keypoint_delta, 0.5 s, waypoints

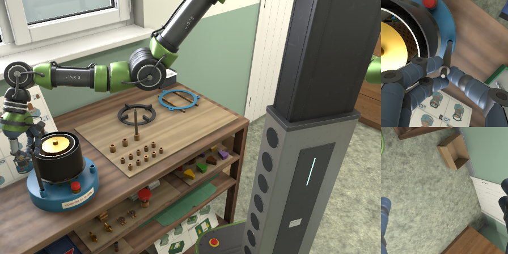R 476 683 1253, -20 84 51, -32 -55 77, 126, tips 0 -75 146, 12 74 147, -12 74 147. L -454 671 812, 7 99 8, -31 9 -95, 0, tips 0 11 145, 12 -10 147, -12 -1 144. Base. Camera 909, 2 57 82, 100 -3 0

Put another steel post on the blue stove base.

R500500500500500500500500500i500500500m500500500 L500514500t500493497i500512494m500500500
